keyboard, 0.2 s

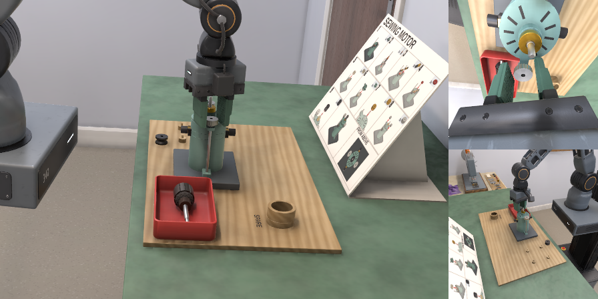R 17 469 1255, 0 100 0, 92 0 40, 33. Base. Camera 1409, 3 39 92, 100 -8 0

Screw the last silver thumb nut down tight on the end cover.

> q26
